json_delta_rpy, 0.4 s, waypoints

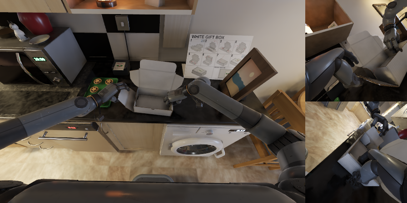R 530 -107 31, 17 5 -98, 2 100 5, 3, tips 16 40 121, 25 60 124, 6 60 122, -13 42 56. L 540 169 116, 51 -46 -73, -55 47 -69, 48, tips 16 -14 124, 26 -78 125, 6 -79 124, -13 -40 67. Base. Head 1 52. Camera 120 2 590, 61 1 -79, 1 -100 0

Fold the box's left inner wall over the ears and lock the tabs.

{"right": {"position": {"x": -1.8, "y": -3.0, "z": -20.9}, "rotation": {"roll": -0.7, "pitch": 1.6, "yaw": 0.0}, "grip": 0.00, "thumb": {"thumb_x": 4.3, "thumb_y": 24.3, "thumb_z": -11.7}, "index": {"index_x": -1.0, "index_y": -14.4, "index_z": -5.2}, "middle": {"middle_x": 0.0, "middle_y": -11.2, "middle_z": -4.5}, "ring": {"ring_x": 0.2, "ring_y": -0.1, "ring_z": 0.7}}, "left": {"position": {"x": 1.7, "y": -48.8, "z": 16.2}, "rotation": {"roll": 3.6, "pitch": 4.4, "yaw": -1.4}, "grip": 0.49, "thumb": {"thumb_x": 0.7, "thumb_y": -1.0, "thumb_z": 0.4}, "index": {"index_x": 0.0, "index_y": -0.5, "index_z": -0.7}, "middle": {"middle_x": 0.0, "middle_y": 0.2, "middle_z": 0.0}, "ring": {"ring_x": 0.0, "ring_y": 0.0, "ring_z": 0.5}}, "base": {"forward": -0.1, "left": 0.0, "turn_left": 0.0}, "head": {"pan": 0.3, "tilt": -0.4}}
